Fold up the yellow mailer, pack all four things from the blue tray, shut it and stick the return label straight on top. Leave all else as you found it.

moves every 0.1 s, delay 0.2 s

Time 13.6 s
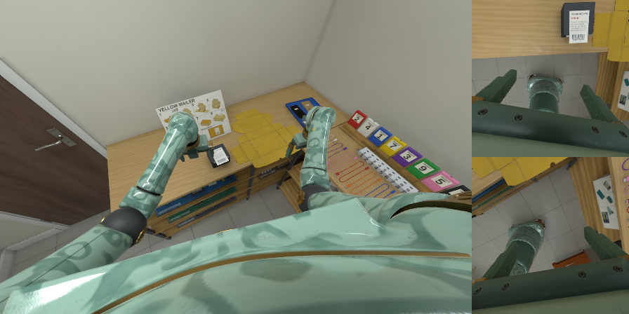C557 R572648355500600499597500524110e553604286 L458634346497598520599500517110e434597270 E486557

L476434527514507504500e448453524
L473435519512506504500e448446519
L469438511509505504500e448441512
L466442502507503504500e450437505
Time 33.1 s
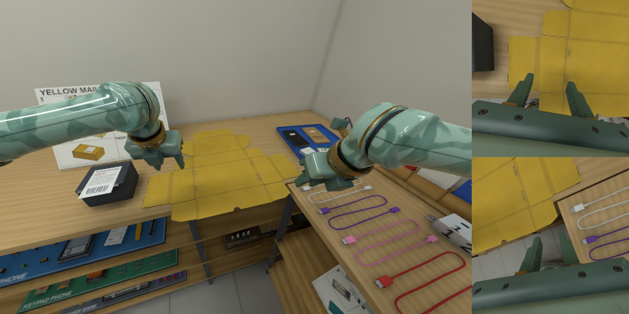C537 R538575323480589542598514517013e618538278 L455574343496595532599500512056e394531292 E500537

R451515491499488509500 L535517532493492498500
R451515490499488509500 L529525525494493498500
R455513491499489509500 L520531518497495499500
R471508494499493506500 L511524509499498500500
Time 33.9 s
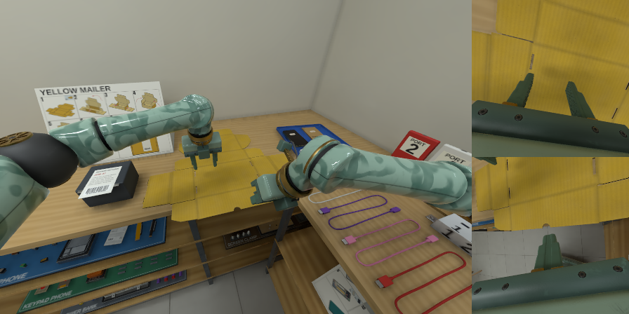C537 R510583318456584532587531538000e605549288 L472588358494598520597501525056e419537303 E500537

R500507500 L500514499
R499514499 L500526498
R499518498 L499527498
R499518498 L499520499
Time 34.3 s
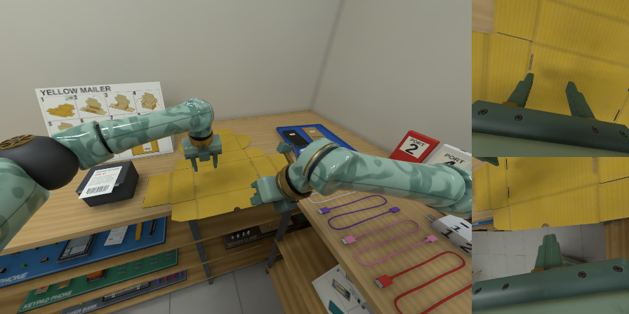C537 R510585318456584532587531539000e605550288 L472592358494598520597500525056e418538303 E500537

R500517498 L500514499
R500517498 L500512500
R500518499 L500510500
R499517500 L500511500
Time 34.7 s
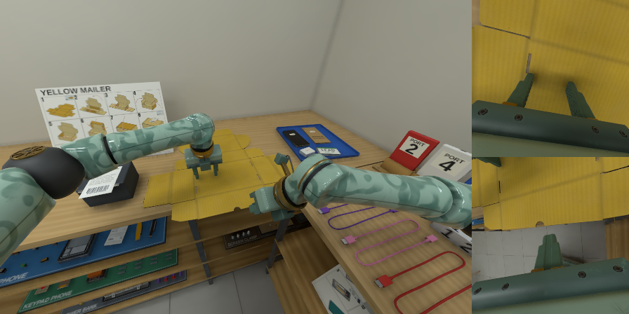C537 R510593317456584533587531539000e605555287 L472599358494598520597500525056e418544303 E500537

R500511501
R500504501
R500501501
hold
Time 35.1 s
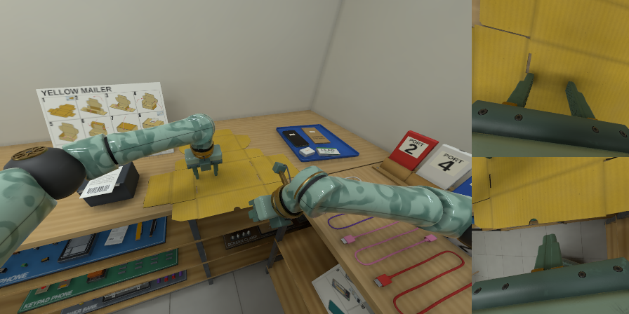C537 R510599317456584533587531539000e605560286 L472599359494598521597500525056e418544304 E500537

R499501502
R494509507 L500513500
R489517512
R487521513 L500514500
R489518512
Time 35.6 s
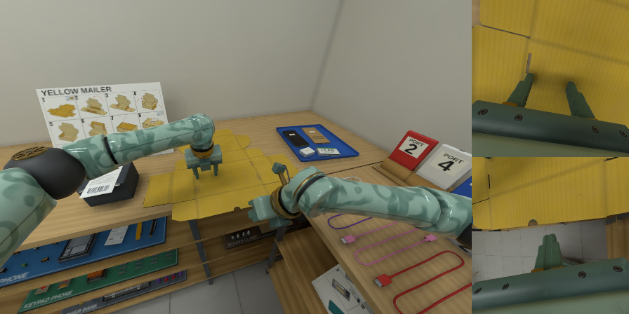C537 R508601319456584533587531539000e603562288 L472599359494598521597500525056e418544304 E500537

R494504508
R499490504
R501479504
R500475507
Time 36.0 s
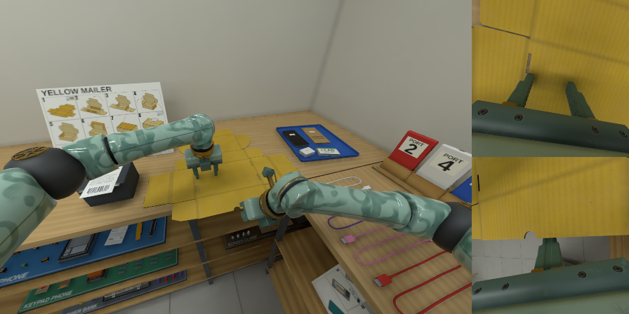C537 R505606323456584533587531539000e600564289 L472599359494598521597500525056e418544304 E500537

R497473513501500500500
R496474519502500500500
R496475527503500501500
R497478533503500501500
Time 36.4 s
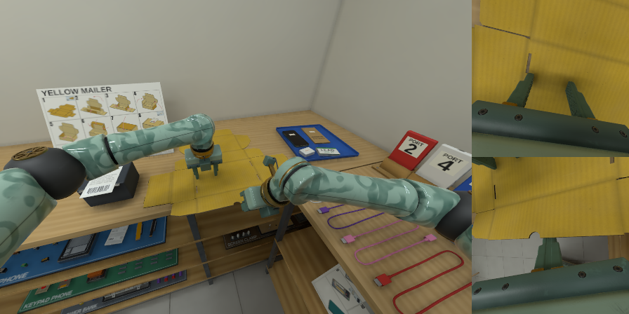C537 R505597324456584532587531539000e599559291 L472599359494598521597500525056e418544304 E500537

R496483535502500502500
R494488533502499504500
R492495533502498506500
R492503534502497507500
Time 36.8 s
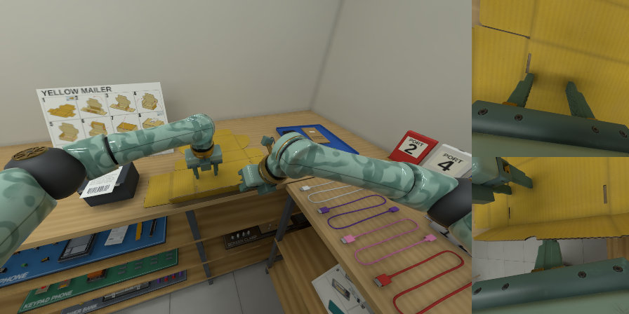C537 R503588335455582534586530540000e596554294 L472599359494598521597500526056e418544304 E500537

R492511534502497507500
R493518531503497507500
R495519523503497506500
R497517515503498505500
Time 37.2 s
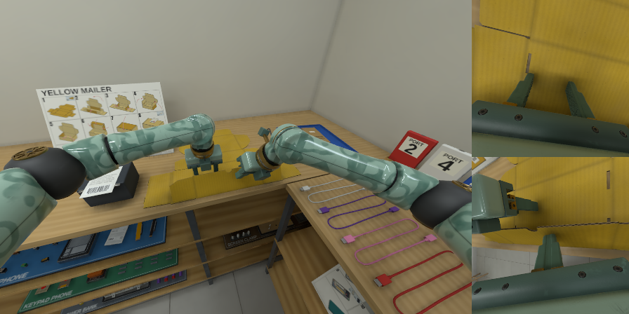C537 R500589348446577534581537545000e592558295 L472599359494598521597500526056e418544304 E500537

R498514511
R499511508
R501501502498503495500
R502490494497505492500
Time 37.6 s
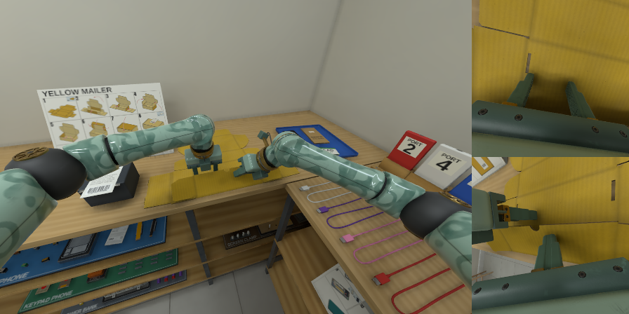C537 R499592353439571534576542550000e591564294 L471599360494597522597500526056e418545304 E500537

R504480485494504492500
R505474479491503494500
R505473482489502494500
R507475487488501494500
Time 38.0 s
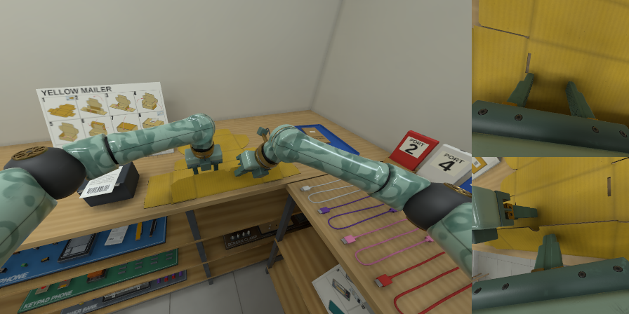C537 R500586348447579532582538544000e592555296 L472599359494598521597500526056e418544304 E500537

R522485490487501492500
R539497490486501490500
R549503491485501488500
R550504491484501487500
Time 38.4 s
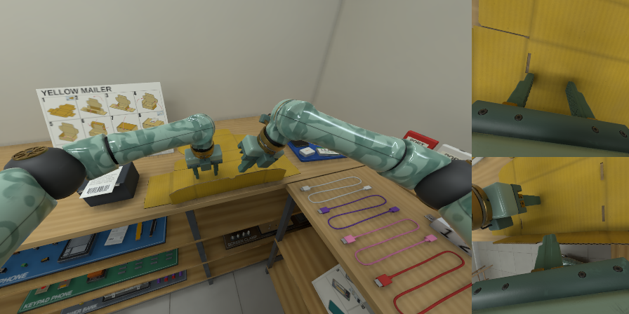C537 R505578342454586521586537536000e592546297 L472599359494598521597500526056e419544304 E500537

R549508491485502487500
R546514492486502489500
R532530495490501492500
R516543498
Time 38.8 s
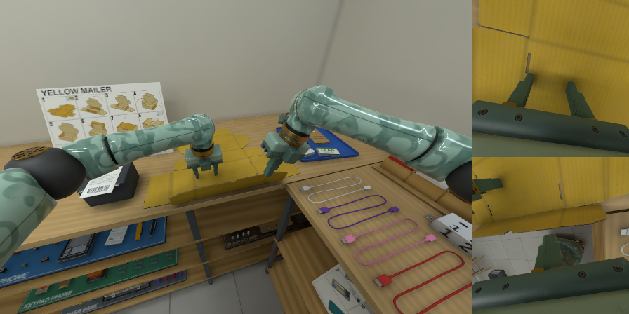C537 R527580338471596501592527527000e600539293 L472599359494598521597500526056e418544304 E500537

R505533499498500498500
R501513500
hold
hold
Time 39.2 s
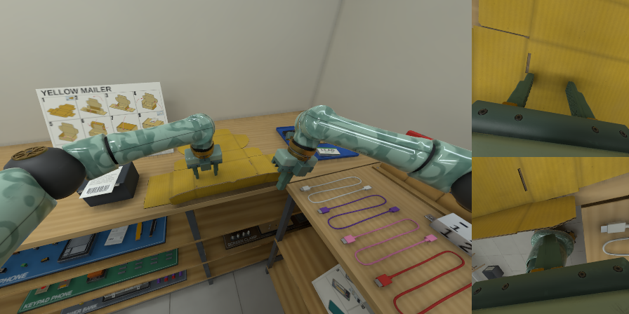C537 R533593336476597494594524524000e601544292 L472599359494598521597500526056e418544303 E500537

hold
hold
R500501502
R499501503
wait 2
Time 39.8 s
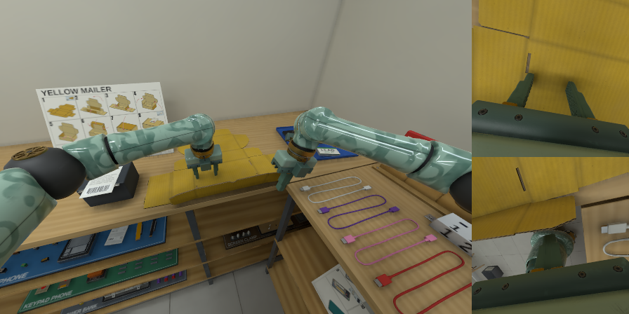C537 R533593337477597494594524524000e601545293 L472599359494598521597500526056e418544304 E500537

hold
R506501520500499500500
R511502537500497500500
R507501540
R499499534
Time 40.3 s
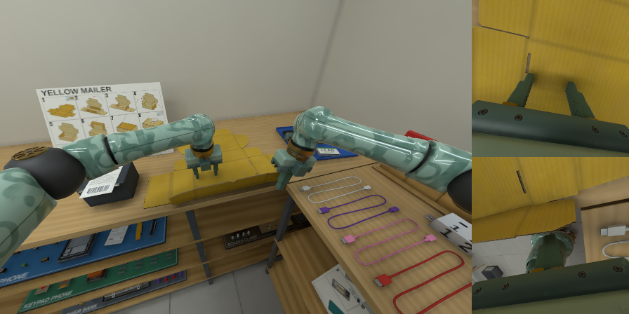C537 R534593340477597494594524525000e600545294 L472599359494598521597500526056e418544304 E500537

R489497529
R482495526
R474492520
R469490512
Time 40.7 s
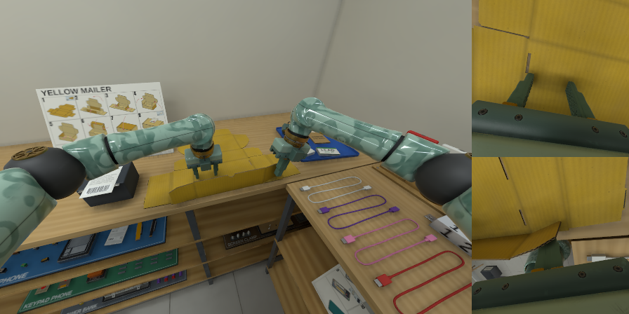C537 R533592355477597493593524527000e585544300 L472599359494598521597500526056e418544304 E500537

R468490503
R470491495
R473495488
R475499482
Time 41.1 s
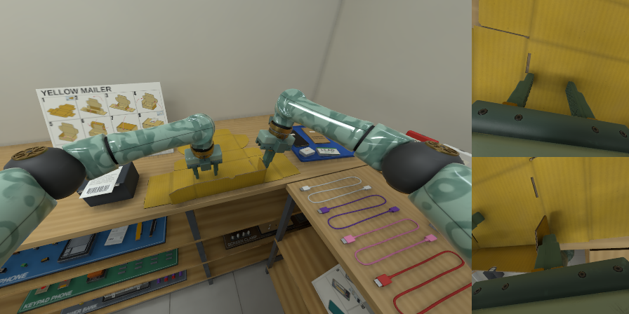C537 R523589359477597493593524527000e576542303 L472599359494598521597500526056e418544304 E500537

R481504476
R487506474
R494505483
R498499496
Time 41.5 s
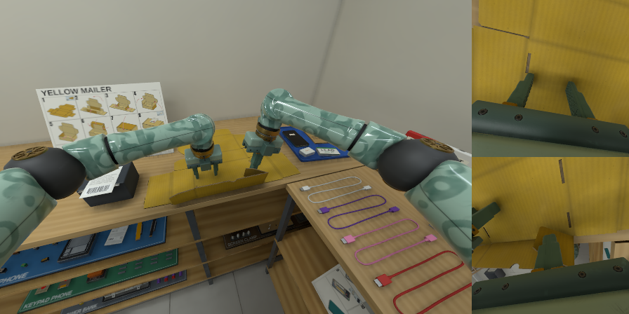C537 R513588351477597494593523527000e576541303 L472599359494598521597500526056e418544304 E500537

R501482508502500500500
R504467514506501500500
R508470512511501499500
R511482506516502498500
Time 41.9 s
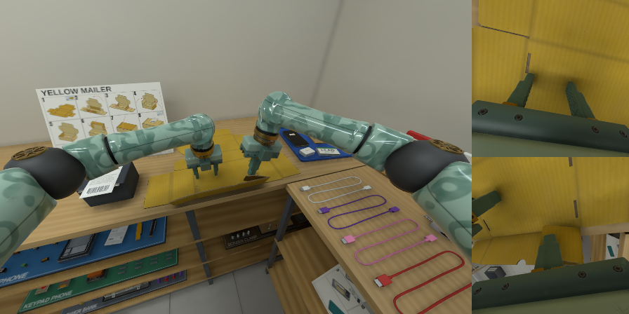C537 R511586348477597495593523527000e578540303 L472599359494598521597500526056e418544303 E500537

R512491502519502498500
R513494501519502498500
R513495501519502498500
R513495500519502498500
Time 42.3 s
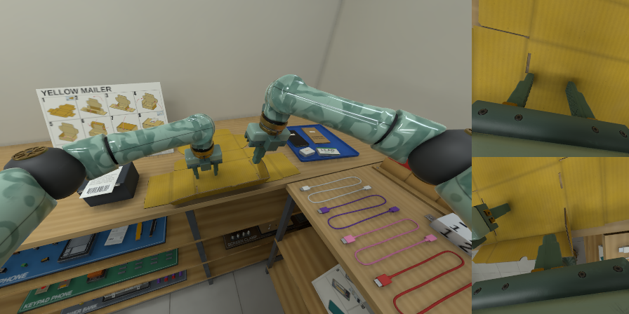C537 R515576351479596517595515529000e585535300 L472599359494598521597500526056e418544304 E500537

R512495500518502498500
R511495500517502498500
R507497501511502498500
R503499501504501499500
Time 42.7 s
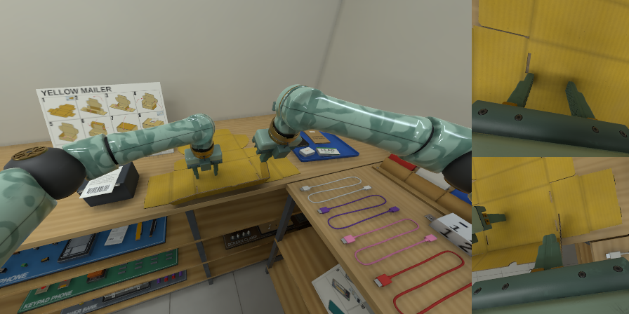C537 R521574350483589543596504529000e595536296 L472599359494598521597500526056e418544304 E500537

hold
hold
R499501501499500500540
R499501501500500500540
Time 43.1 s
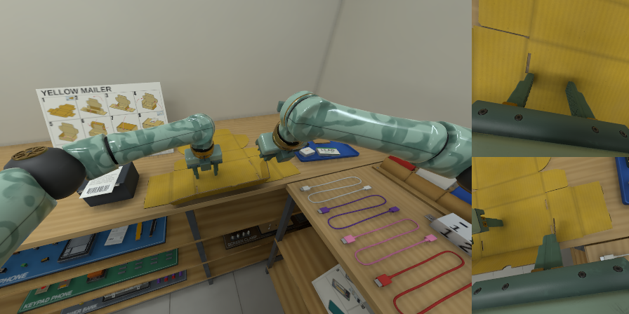C537 R523572350485584552596500528000e598536295 L472599359494598521597500526056e418544304 E500537

R500501501500500500538
hold
R500501502
hold
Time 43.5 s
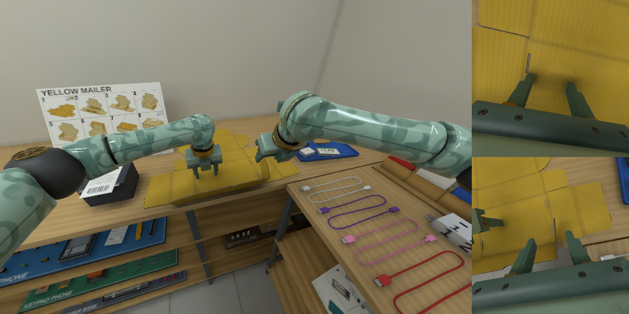C537 R523572350485584552596500528050e598536295 L472599359494598521597500526056e418544304 E500537

R499509505
R499523512502500501500
R499533517503500501500
R499535518504500501500
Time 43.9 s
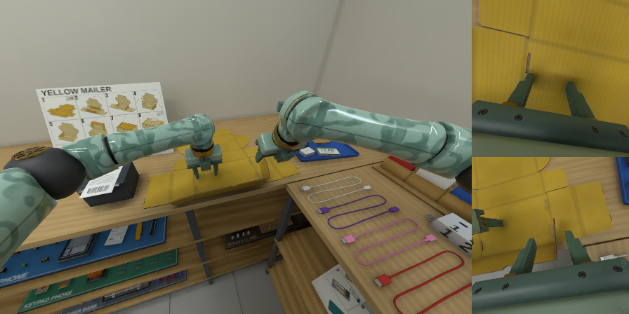C537 R523573350485584552596500528050e598537295 L472599359494598521597500526056e418544304 E500537

R499535518504500501500
R499536519504500501500
R499528515503500501500
R499514508
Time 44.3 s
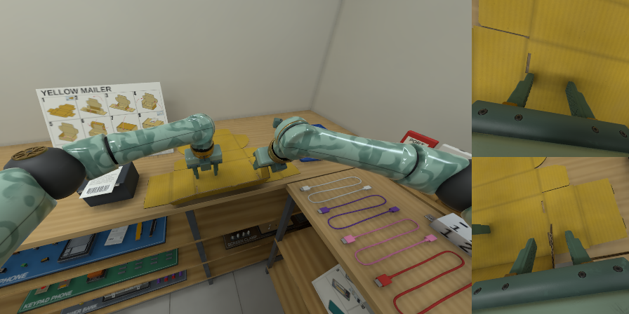C537 R522587357484581556596500527050e596547295 L472599359494598521597500526056e418544304 E500537

R500504503501500500500
R500501501
hold
R499500501500500500460
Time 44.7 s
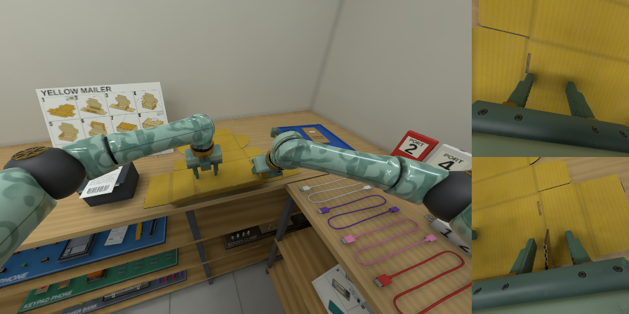C537 R522594361483579558596500527050e595552295 L472599359494598521597500526056e418544304 E500537

R497500501500500500460
R495500500500500500470
R495501500
R496503501496500499500
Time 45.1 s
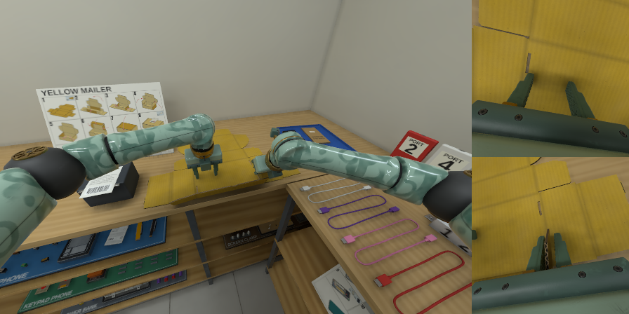C537 R522594361483579559596500527009e595552295 L472599359494598521597500526056e418544304 E500537

R500506503490500497500
R500508503486500496500
R500508503485500495500
R500508503485499495500
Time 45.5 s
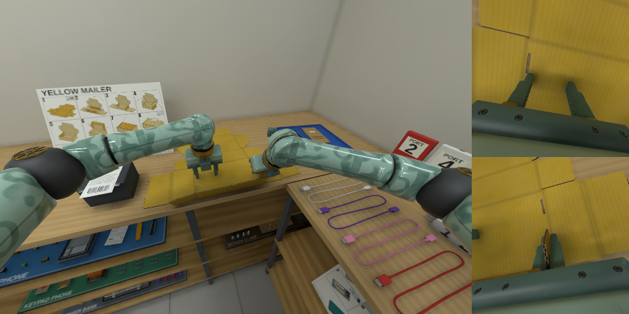C537 R520595361485585551596500527003e591550298 L472599359494598521597500526056e418544304 E500537

R500508503486499495500
R500508504486500496500
R500507504486500496500
R500508504489500497500 L500506499
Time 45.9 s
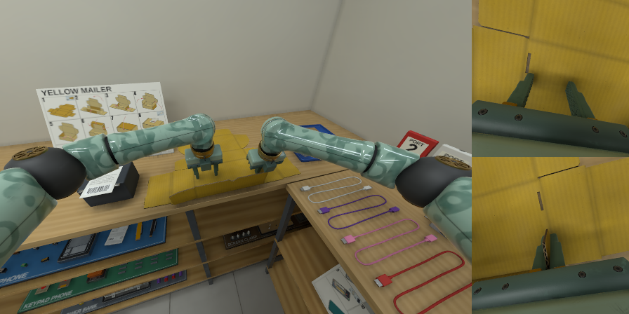C537 R520598361491595531596500528002e582547301 L472599359494598521597500525056e418544304 E500537

R500510502 L500492499
R501512501 L500485499
L500487501
hold
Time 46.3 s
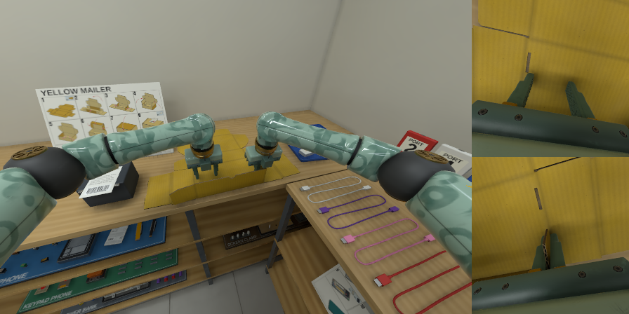C537 R520599362494598520596500528003e577546302 L472597358494598520597500525056e418542303 E500537

R500512501
hold
L500501501
hold
hold
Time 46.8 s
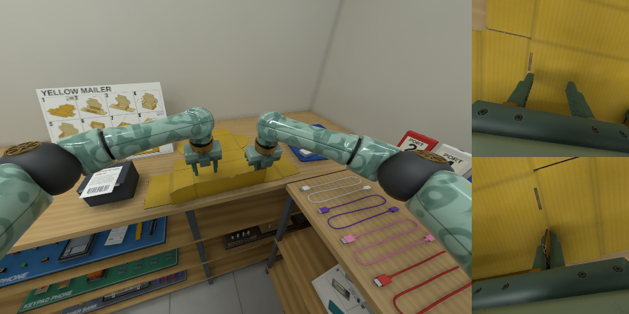C537 R520599362494598520596500528003e577546303 L472595358494598520597500525056e418542304 E500537

L500502503
hold
L500502502
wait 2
L494484492498500496460
L488466482496500493460
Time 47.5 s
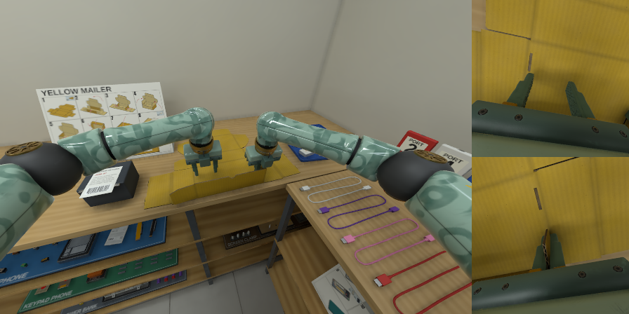C537 R520599362494598520596500528003e577546303 L472595359494598520597500525056e418542304 E500537

L485457477496499491467
L487460475495499491500
L490471466495500491500
L493483457495500491500
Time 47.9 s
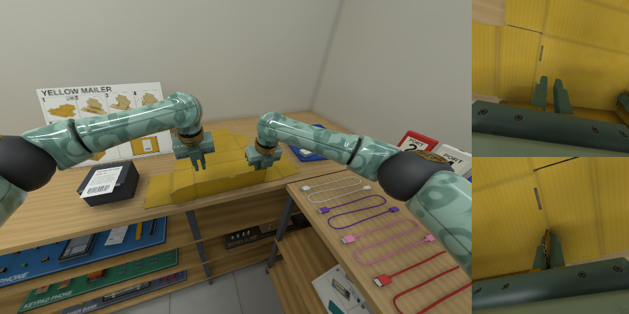C537 R520599362494598520596500528002e577546303 L468584352502599517596493526012e409536301 E500537

L496494451495500491500
L499502450495500491500
L500515456495500493500
L500528465496500495500
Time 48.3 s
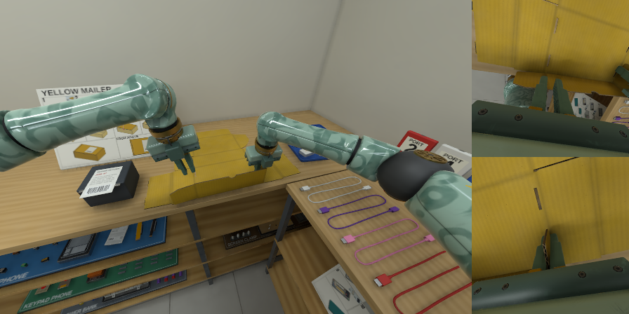C537 R520599362494598520596500528002e577546303 L465575335515598512595482527012e395532293 E500537

L500541480497500497500
L498546495
L486532511
L475512521
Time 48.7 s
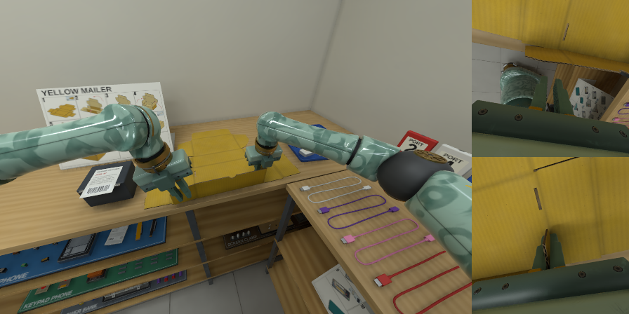C537 R520599362494598520596500528002e577546303 L465585320523597507593476527012e387539288 E500537

L475500525
L484498526
L492497529
L499496531
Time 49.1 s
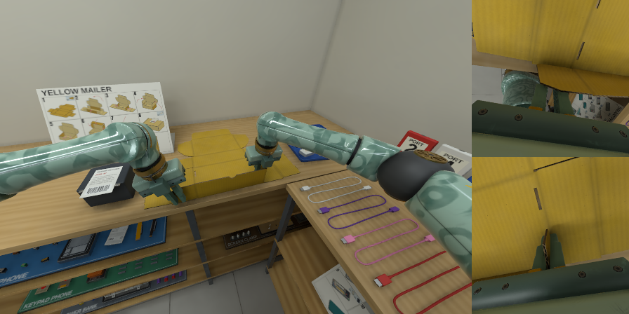C537 R520599362494598520596500528002e577546303 L456593328523597506593476528012e384544285 E500537

L508494531
L516492529
L523492524
L527492518
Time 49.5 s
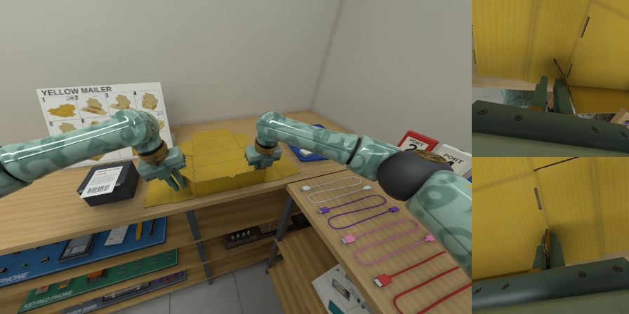C537 R520599362494598520596500527002e577546303 L457591338523597506593476528012e389543289 E500537

L531496510
L533501502
L532505492e516505508
L528506485
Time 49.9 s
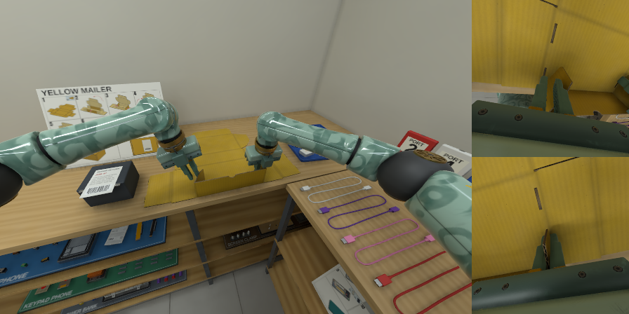C537 R520599362494598520596500528002e577546303 L467588345523597506593477528012e400541296 E500537

L518504488500500499500
L507499496
L498482503
L493466507
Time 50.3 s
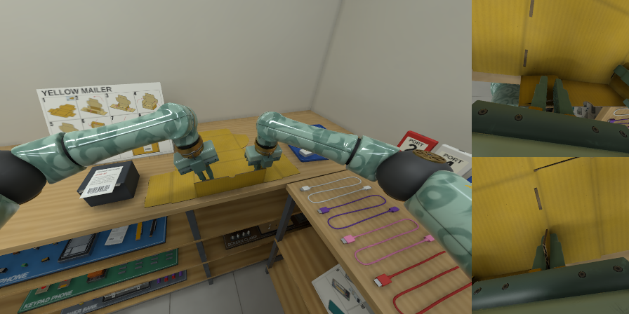C537 R520599362494598520596500528002e577546303 L478589341523597507593476528012e405542299 E500537

L483466516502500499500
L473477524503501497500
R500510501 L466489529504501496500
R500509501 L463497531505501496500
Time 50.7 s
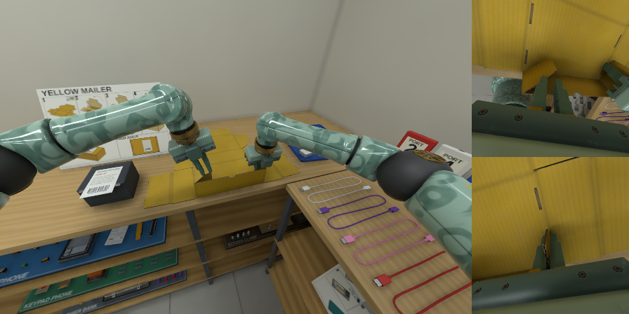C537 R520599362494598520596500528002e577546303 L474577345524597509593474527012e403536298 E500537

R500509501497500502500 L463500532505500497500
R500508501496500504500 L463500532505500497500
R501508500496500505500 L463500532506501496500
R501508500496500506500 L462501532506501496500
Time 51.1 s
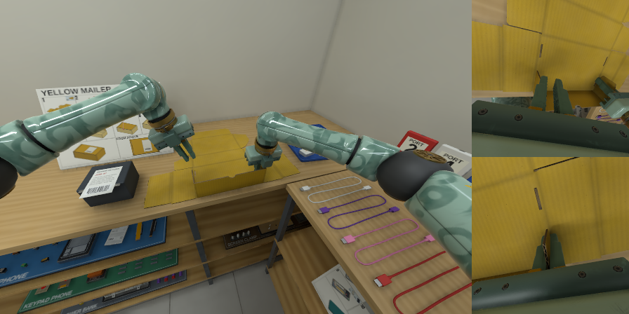C537 R520599362493598520596501528002e577546303 L461575356529595514592468524012e398538295 E500537

R500508500496500506500 L462500532505500496500
R500508500496500505500 L466500529505500497500
L479501519
R500508500497500502500 L492501508502500500500
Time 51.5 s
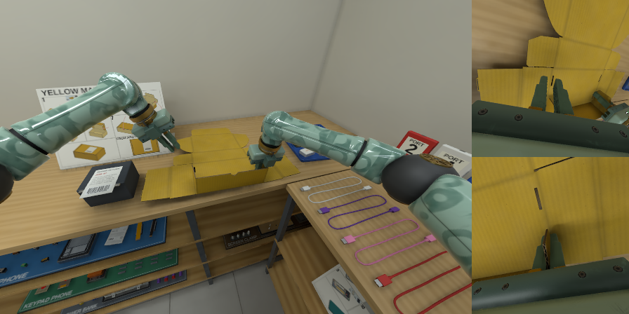C537 R520599362485597518596509528002e580548302 L445575369535591520590461521012e396541294 E500537

hold
hold
hold
hold
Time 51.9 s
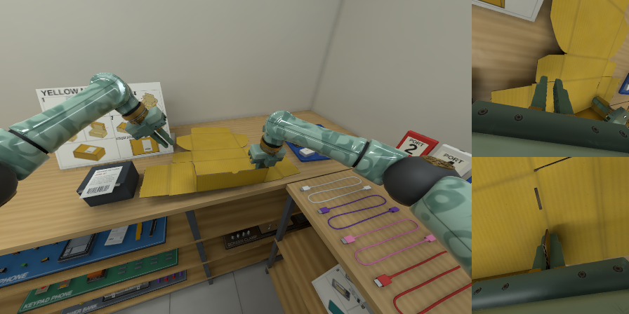C537 R520599362482597517595513528002e581549301 L439575373536590523589459519012e397542294 E500537

L501500500
hold
L501500501
hold
hold
